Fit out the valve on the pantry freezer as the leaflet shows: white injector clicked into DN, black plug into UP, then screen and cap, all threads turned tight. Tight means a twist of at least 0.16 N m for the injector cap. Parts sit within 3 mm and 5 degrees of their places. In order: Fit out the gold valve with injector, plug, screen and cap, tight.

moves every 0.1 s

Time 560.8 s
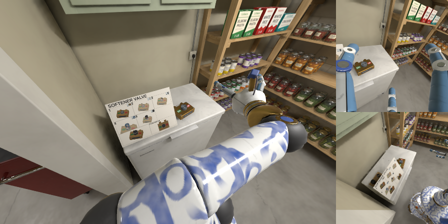C546 R569567345518525595594524476142t500418647i571541647m429541647e486556248

hold
R500499500t500506500i495497500m505497500
R500498500t500512500i490494500m510494500
Rt500511500i490494500m510494500
Rt500509499i491495499m509495499
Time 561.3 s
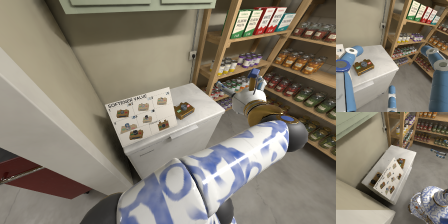C546 R569567345518525595594524476131t500427647i563537647m437537647e486556248

Rt500506500i491495500m509495500
Rt500505500i490495500m510495500
Rt500506500i490494500m510494500
Rt500507500i490494500m510494500
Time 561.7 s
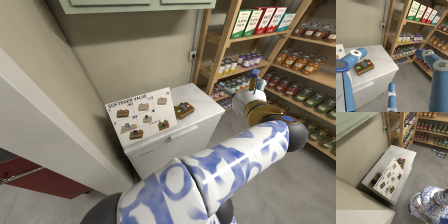C546 R569567345518525595594524476105t500436647i551530647m449530647e486556248

Rt500508500i490494500m510494500e497501507
Rt500508500i490494500m510494500e494502513
Rt500508500i490494500m510494500
Rt500508500i490494500m510494500
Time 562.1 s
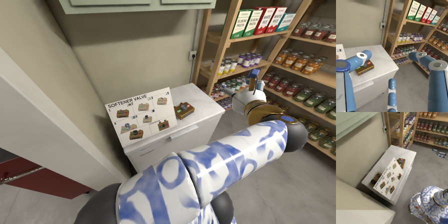C546 R569567344518525595594524476084t500445647i541524647m459524647e484556251

Rt500509500i489494500m511494500
Rt500510500i489494500m511494500
Rt500512500i489494500m511494500
Rt500512500i489494500m511494500
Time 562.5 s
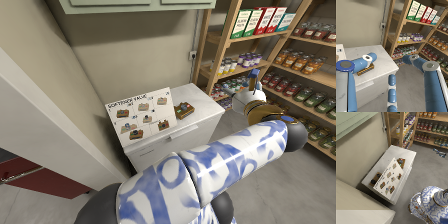C546 R569567345518525595594524476054t500458647i527516647m473516647e484556251

Rt500512500i491494500m509494500 B501500501
Rt500513500i495497500m505497500 B506500506
Rt500513500i497498500m503498500 B513500515
Rt500502500i496498499m504498499 B522500525
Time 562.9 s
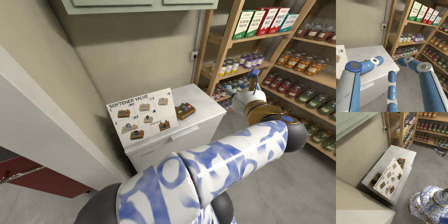C545 R569567345517525595594524476031t500473647i519511647m481511647e484556251

Rt500508497i487492494m513492494 B529501534
Rt500504500i499500500m501500500 B535501541
Rt500508498i494497497m506497497 B541501548
Rt500500501i507504502m494504502 B545502552
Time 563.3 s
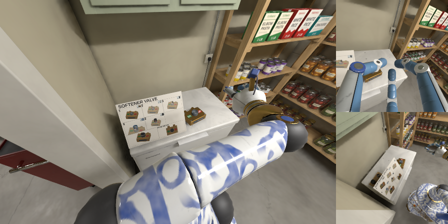C545 R569567345518525595594524476018t500480646i513508645m487508645e484556251

Rt500500501i505503502 B547502554
Ri505503502m495503502 B548502555
B547502554
B544502550
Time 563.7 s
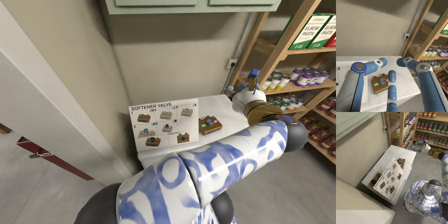C546 R569567344518525595594524476024t500480647i517510646m483510646e484556251

B539501545
B533501539
B526501530
B519500521
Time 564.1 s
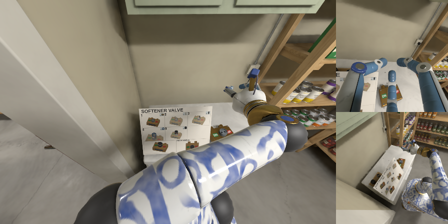C546 R569567344518525595594524476025t500480647i518510646m483510646e484556252

B510500511
hold
hold
hold
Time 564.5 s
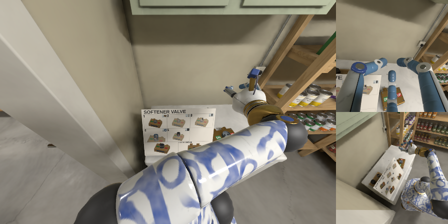C545 R569567345518525595594524476025t500480647i518510646m483510646e484556251

hold
hold
hold
R500500501
R498501503499500501500
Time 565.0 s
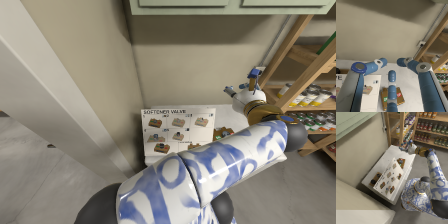C546 R569567345518525595594524476025t500480647i518510646m483510646e484556251

R495503507497499502500
R492505511496498502500
R489507516494497503500e502497506
R484509520492497504500e502497509
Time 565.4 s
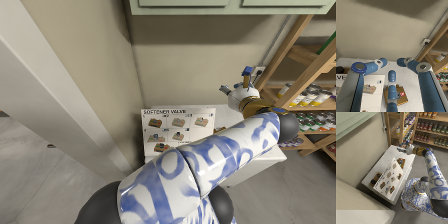C546 R566569349514531594594526477025t500480647i518510646m483510646e485555253

R480512524490497506500e502497509
R475515527489496507500e504496510
R471518529488496507500
R465521532486496507500
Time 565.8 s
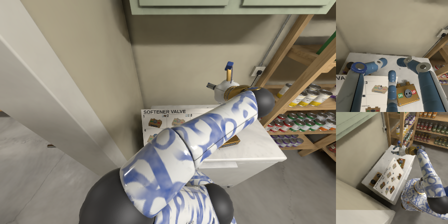C546 R555576360506546588592531477025t500480647i518510646m483510646e486554257

R459524533485496508500
R454527532484496509500
R446529530483496508500
R435527527483492503500e510492509
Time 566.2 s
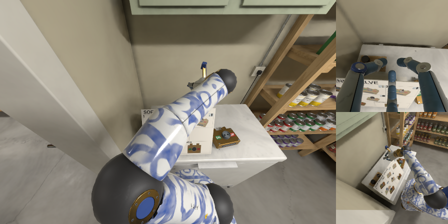C546 R535587374495566575590536475025t500480647i518510646m483510646e488552263

R427514519488476488500e522485495
R448490504500462474500e529481482
R481475494509458468500e530483477
R504473492512460466500e530485479
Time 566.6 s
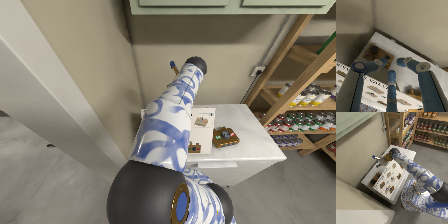C546 R514586377486572568599504516025t500480647i518510646m483510646e498546257

R514477493512463467500
R517481494511464466500
R518485495511465465500
R518490498510465464500e530491490
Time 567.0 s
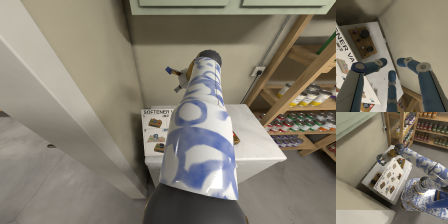C546 R520578375485568572566453558025t500480647i518510646m483510646e509541251

R516495500510464462500e532491493
R513499502509463461500e529492496
R508503503508464460500e526494499
R504506505508463460500e524495501
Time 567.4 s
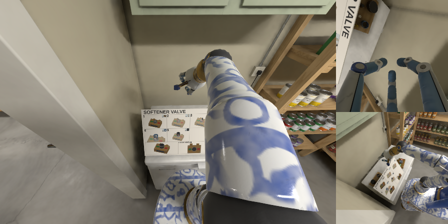C546 R525577375485567573494426567025t500480647i518510646m483510646e522538249

R501508506508462459500e523496504
R498510507508462459500e521496506
R495511508507463460500e519497508
R493511509507463461500e516497510
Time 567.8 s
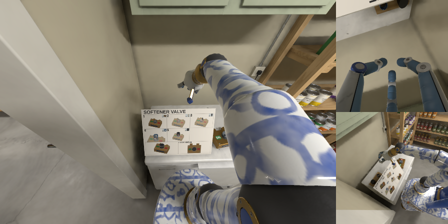C546 R524582378485567572423446534025t500480647i518510646m483510646e532536251

R491512510507464462500e514498511
R490512509507465464500e512498511
R489512509507467466500e509498511
R488512508507469468500e507499511
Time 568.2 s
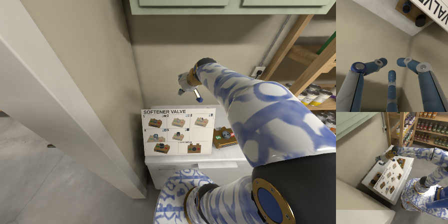C546 R520587382484568572402495483025t500480647i518510646m483510646e537535256

R487511507507471470500e506499510
R487510507506473473500e505500510
R488509506506476475500e503500510
R489509505505478478500
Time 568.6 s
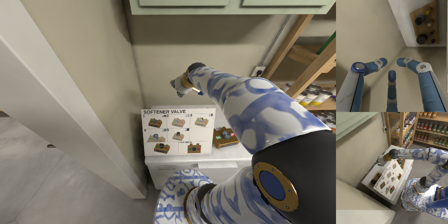C546 R514591385484568572422536449025t500480647i518510646m483510646e539535261

R489507504504481481500
R491506503504484484500
R493505503503487487500
R495504502502491491500
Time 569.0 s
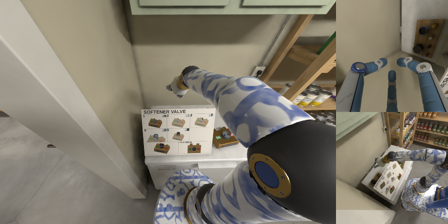C546 R510594387483568572448556435025t500480647i518510646m483510646e539535264

R496502501502494495500
R498501500501497497500
hold
R500500500
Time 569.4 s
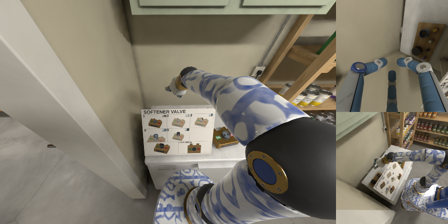C546 R509595387483568572455560433025t500480647i518510646m483510646e538535264

hold
hold
R498506503496500499500
R495513507491500498500
R493519511486500497500
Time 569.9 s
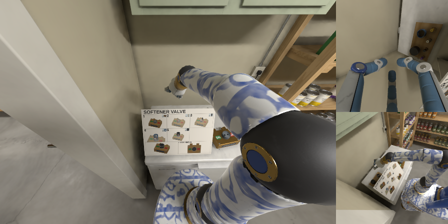C545 R508598388484572567456556430025t500480647i518510646m483510646e538535268

R492523512483500497500
R491525513482500496500
R490525513482500496500
R490525513483500496500e485514545
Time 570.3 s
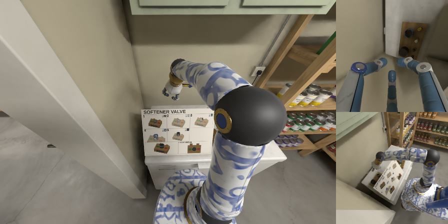C546 R505607392488586549458541419025t500480647i518510646m483510646e534538286

R491526513483500496500
R490526513482500496500
R491526514482500496500
R491525514482500496500
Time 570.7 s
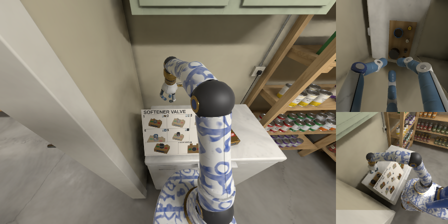C546 R501620398495597522461518410025t500480647i518510646m483510646e527548306

R491525513483500496500
R493521510487500497500
R496517506491500498500
R498515503495500499500
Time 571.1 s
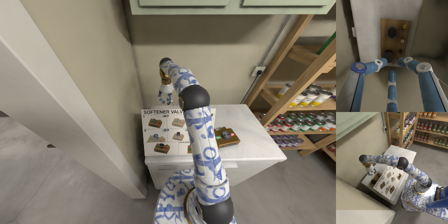C546 R498630401500600501461501408025t500480647i518510646m483510646e522562322

R498515502
R499509501
hold
hold
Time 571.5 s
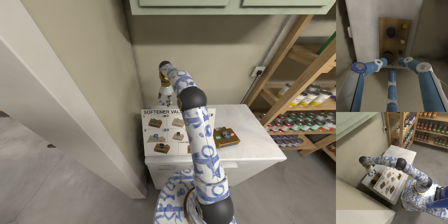C546 R497634402500600500461500408025t500480647i518510646m483510646e522564324

hold
hold
R504511493500499500500
R509524487500497500500
R513536481500494500500
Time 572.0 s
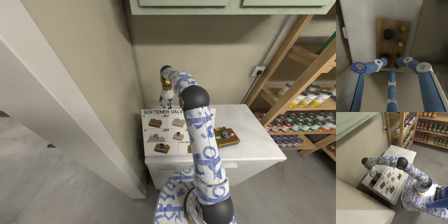C546 R500641398500600500464500407025t500480647i518510646m483510646e523562322

R514542479500493500500
R510539483500495500500
R506533489500497500500
R503524495
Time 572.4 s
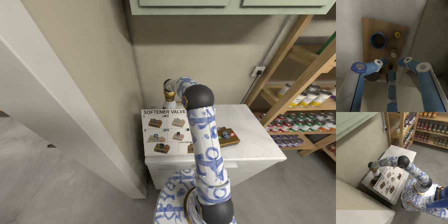C546 R503657392500600500470500404025t500480647i518510646m483510646e525559321

R502516498
R501508499
hold
hold
hold
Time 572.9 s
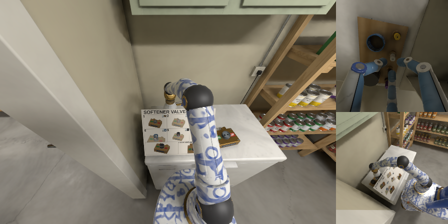C546 R504660391500600500470500404025t500480647i518510646m483510646e526560322

hold
R501505500
R502511499
R502515499
R501515499
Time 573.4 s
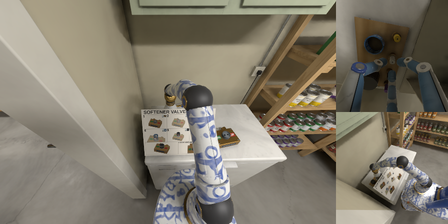C546 R504664391500600500470500404025t500480647i518510646m483510646e526561323

R500513500
R500509500e496503502
hold
hold
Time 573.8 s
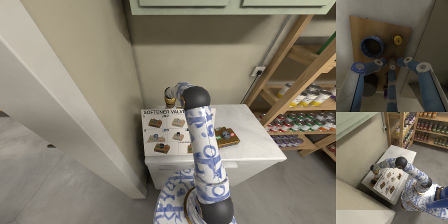C546 R504668391500600500470500404025t500480647i518510646m483510646e524563324

hold
Rt500503500i498499500m502499500
Rt500506500i496498500m504498500
hold
R500500500t500506500i496497500m504498500
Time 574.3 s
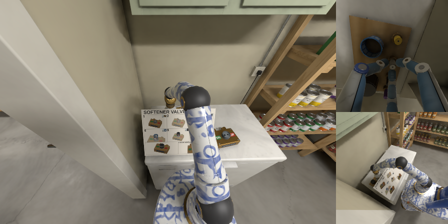C546 R504668391500600500470500405017t500485647i515509647m485509646e524563324

Rt500506500i496497500m504497500
Rt500506500i496497500m504497500
Rt500502500i498499500m504497500
Rt500503498i496498498m503498498
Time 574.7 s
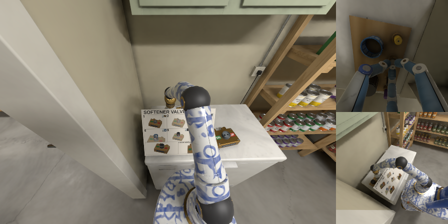C546 R504668391500600500470500405011t500489648i513507647m488507647e524563324

Rt500507496i492495495m507495495
Rt500510494i488493493m511494493
R500499500t500509495
R500493500i490494494
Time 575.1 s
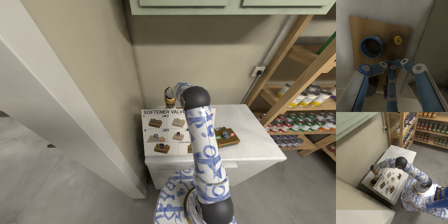C546 R504668391500600500470500405009t500490646i511507646m489507646e524563324

R500485500
R501477500
R504473500500501500500
R518478504500504500500
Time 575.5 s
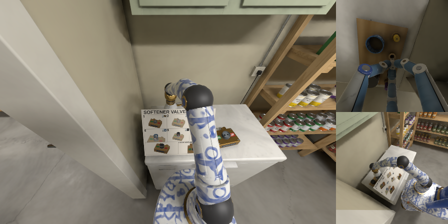C546 R505661391500600500470500405009t500490646i511507646m489507646e526560321

R534486508500507500500
R543494510499509500500
R545498510499510500500
R546499510500511500500
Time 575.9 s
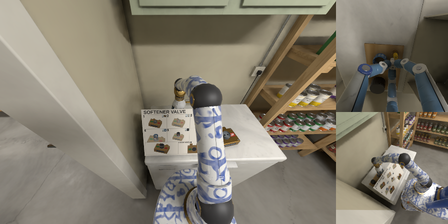C546 R521655395500600500458500409009t500490646i511507646m489507646e532559322

R547500509500511500500
R546500507500511500500
R546500506500511499500e513504504
R547500503500512499500e513504503
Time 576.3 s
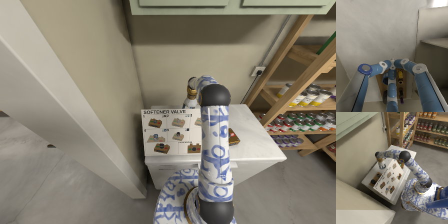C546 R541655399500600499444499417009t500490646i511507646m489507646e540561324

R546500501500513500500e515504502
R546500499501514500500
R547499496501514499500
R545496490500514499500
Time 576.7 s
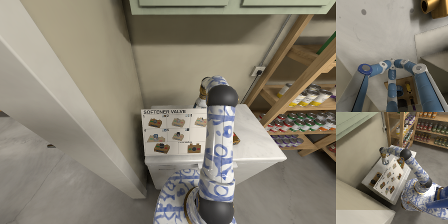C546 R562655399500600500428500430009t500490646i511507646m489507646e547562324

R543493484500515500500
R539490478500515500500
R536488473500515500500
R531487468500514500500
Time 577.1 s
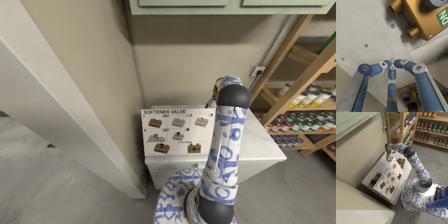C546 R579651390500600500415500448009t500490646i511507646m489507646e553558319

R527487464499514500500
R522489461499513499500
R518492458499512499500
R514495456499510500500
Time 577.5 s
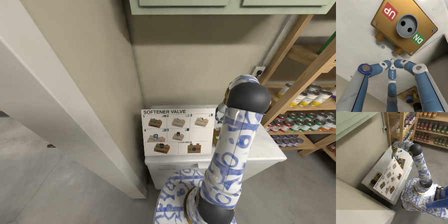C546 R589647374500600500406501465009t500490646i511507646m489507646e554550308

R512497456499510500500
R509500463499509500500
R506503472499507500500
R503506483
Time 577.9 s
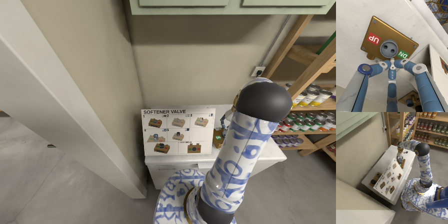C546 R593647358500600500403500478009t500490646i511507646m489507646e554544299

R502508492
R501506498500500500500
hold
hold
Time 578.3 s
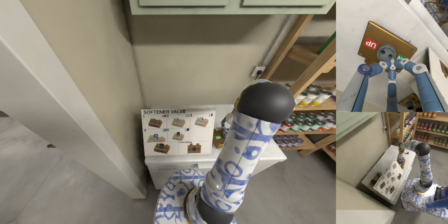C546 R594649356500600500402500479009t500490646i511507646m489507646e554544298

hold
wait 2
R501501500500500501500
R502503501
R503504501500500501500
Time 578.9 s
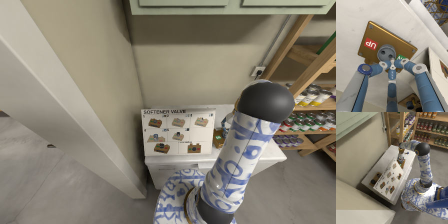C546 R594650356499600500402499478009t500490646i511507646m489507646e554545299

R503504501500500501500
R502504501500500501500
R502504501
R501505501
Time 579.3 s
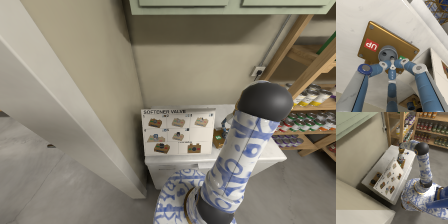C546 R595652357498600500402498478009t500490646i511507646m489507646e556546301

R501505501
R500505500e499502504
R500505500e498502504
R500504500t500507497i490493494m511495494
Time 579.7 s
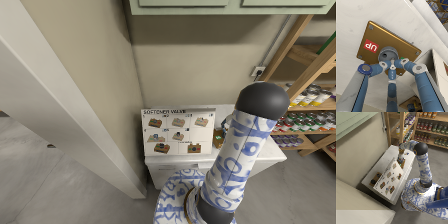C546 R596654357498600500402498478009t500490646i511507646m489507646e556546302

hold
hold
hold
R500504500t500513493i483490489m517491489
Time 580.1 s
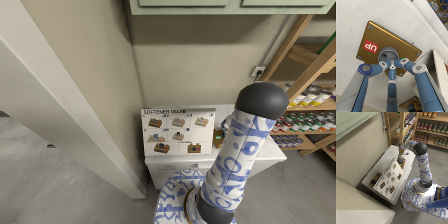C546 R596654357498600500402498478009t500489647i512506646m489507646e556547302

R500508500t500520488i476486482m525487482
R500509500i475486482
R500507500
R499507500m524486482
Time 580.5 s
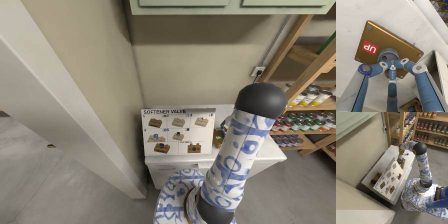C546 R596657357498600500402498478007t500490646i511506646m490507645e556547304

R499508500500500501500
hold
hold
R500502500
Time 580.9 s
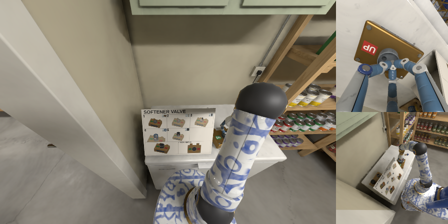C545 R596657357498600500402498479007t500491646i511506645m490507645e557547304

R500497500
R500497500
Rt500520488m523485483
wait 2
Rt500510494i487492492m513492492
R500499501t500499500i499500500m501500500
Ri501500500m499501500
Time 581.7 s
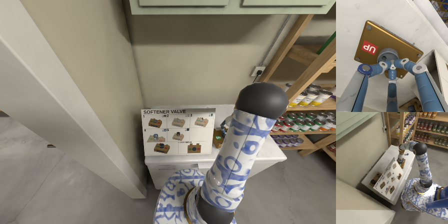C546 R596657357498600500402498478009t500489646i512507646m489507646e556547303

R500498500t500499500i501501500m499501500
R500496500t500499499i501501499m498501499
R500493500t500498499i501501499m498501499
R500487500t500492500i505503500m494503500
